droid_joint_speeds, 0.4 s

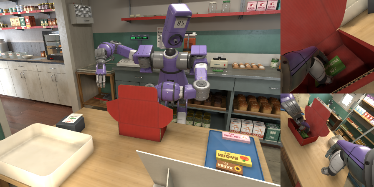R joints 89 120 -56 126 113 -50 -14, 352 -407 222, 1 -1 -100, 94 34 1, 37, tips 15 21 125, 21 73 125, 4 73 125, -13 73 121. L joints 100 9 -90 98 33 -87 87, 501 -99 25, -1 0 -100, -100 6 1, 47, tips 14 -15 124, 21 -77 126, 4 -77 125, -12 -75 122. Torso joints 380. Base. Camera 1398 163 580, -90 -27 -34, -28 96 -3

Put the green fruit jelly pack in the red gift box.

[0.01, 0.00, 0.01, 0.00, 0.01, -0.01, 0.00, 0.62, 0.000, 0.000, 0.000, 0.000, 0.000, 0.000, 0.000, 0.000, 0.000, 0.000, 0.000, 0.000, 0.01, 0.00, -0.02, -0.01, 0.00, 0.01, 0.01, 0.66, 0.000, 0.000, 0.000, 0.000, 0.000, 0.000, 0.000, 0.000, 0.000, 0.000, 0.000, 0.000, -0.005, 0.000, 0.000, 0.000]
